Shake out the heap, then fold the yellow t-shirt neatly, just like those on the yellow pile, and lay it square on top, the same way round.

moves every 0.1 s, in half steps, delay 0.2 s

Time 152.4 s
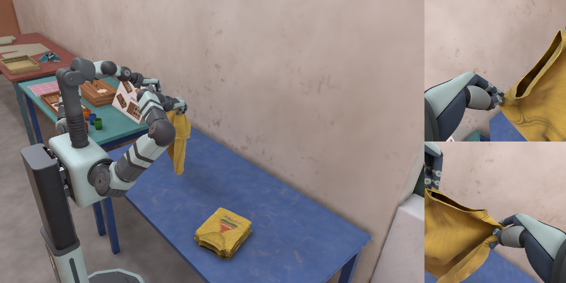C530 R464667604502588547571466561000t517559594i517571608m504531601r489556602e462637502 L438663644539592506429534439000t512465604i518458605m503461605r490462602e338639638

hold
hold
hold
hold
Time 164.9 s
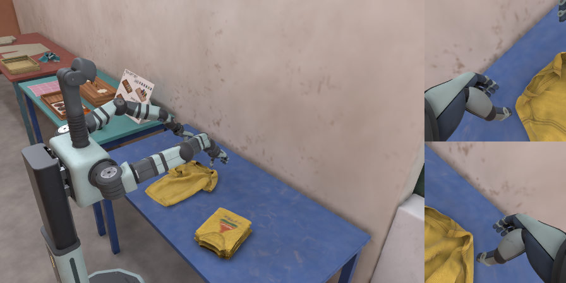C530 R511753630488598514576500565060t513503605i517576605m504576605r489576602e474682544 L472753673511598487424500434046t513490605i517432605m504432605r489431603e385680646

hold
hold
hold
Rt500501500i500498500m500498500r500498500 Lt500498500i500502500m500502500r500502500
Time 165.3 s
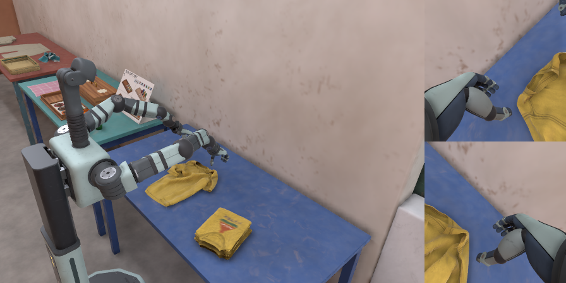C530 R511750628491599511576500565060t513503605i517576605m504576605r489576602e474679544 L471750672510599489424500434046t513490605i517432606m504432605r489431603e383677646

Rt500505500i500495500m500495500r500494500 L498498496t500495500i500505500m500505500r500505500
R499498498500502500500t500508500i500492500m500492500r500491500 L497500495500498500500t500495500r500505500
R499498498500504500500t500511500i500490500m500490500r500495500 L495500494500496500500t500495500i500505500m500505500r500505500
R497498499500506500500t500504500i500495500m500495500r500495500 L494500492500494500500t500499500i500501500m499500500
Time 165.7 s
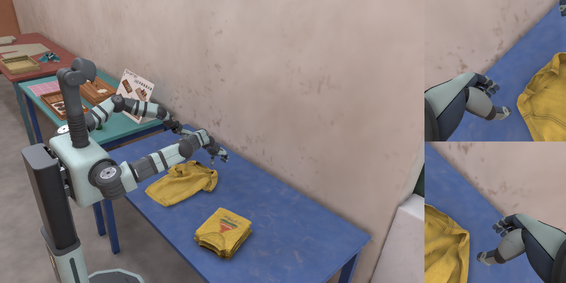C530 R511751628490599511576500565054t513506605i517572605m504573605r489572602e474679544 L471750672510599488425500434040t513487605i517435606m504435605r489435603e383677646

R499500498501508502500t500503500i500496500m500496500r500496500 L493498490500494500500t500489498i500506499m500503500e501508502
R500500500501510502500t500502500 L492500488500494500500t500498500i500502500m500501500
R500502500498512501500t501514498i500491499m500495499 L488504490501492502500t500494499i500504500m500502500
R500504500498514501500t500501500i500499500m500499500 L489506488501490502500t500503500i500499500
